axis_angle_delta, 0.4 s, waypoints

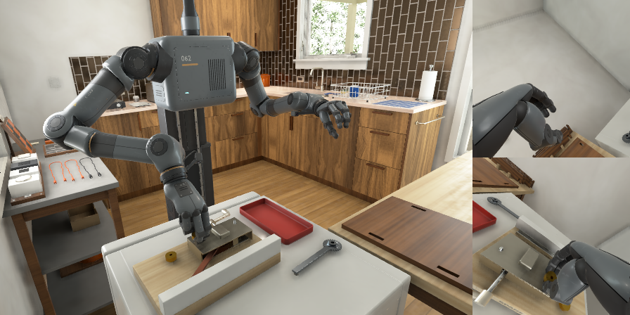R 494 -257 79, 1 1 -100, 100 -2 1, 16, tips 18 32 122, 25 63 123, 6 64 123, -13 40 61. L 508 248 253, 70 -30 -65, -60 25 -76, 36, tips 17 -21 124, 26 -73 125, 6 -73 124, -13 -40 67. Camera 1046 -506 482, -78 53 -33, 57 82 -4

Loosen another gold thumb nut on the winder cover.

right position: 0.1 -0.1 0.2; rotation: -0.01 -0.01 1.00 43.2; gripper: 0.1; thumb: 0.3 2.7 -1.2; index: -0.1 -1.2 -0.4; middle: 0.0 -1.3 -0.6; ring: 0.0 0.1 -0.4
left position: 0.0 0.0 0.0; gripper: 3.6; thumb: 0.0 -0.1 0.0; index: 0.0 0.0 0.0; middle: 0.0 -0.1 0.0; ring: 0.0 0.0 0.0
